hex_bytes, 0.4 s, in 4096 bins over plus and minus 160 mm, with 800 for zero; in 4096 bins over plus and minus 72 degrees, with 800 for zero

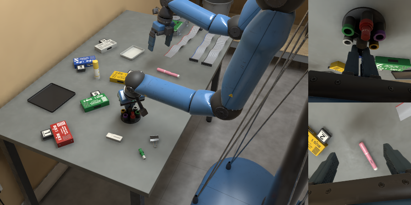R 29 739 1306, -16 99 2, 77 11 63, 94. L -99 824 972, -18 86 47, -93 0 -36, 11. Base. Camera 873, 0 64 77, 100 -1 0

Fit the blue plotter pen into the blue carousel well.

8008008008008008000007F18027E5800800800B99800800800
